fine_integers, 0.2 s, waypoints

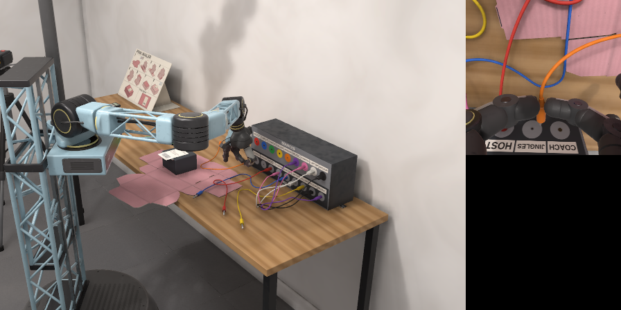R 684 228 74, 17 15 -97, -60 80 2, 4, tips 0 -16 158, 30 96 176, 0 11 160, -30 94 177. Base. Camera 611 -1929 1112, 1 91 -42, 100 -1 0
68352,22806,7365,-9175,27791,1349,389,0,-1627,15838,3034,9570,17623,0,1092,16013,-3034,9439,17678,0,0,0

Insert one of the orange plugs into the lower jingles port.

69808,22653,5948,-9133,27752,1303,0,0,-541,15214,3034,9646,17576,0,-557,14968,-3034,9431,17685,8,0,1
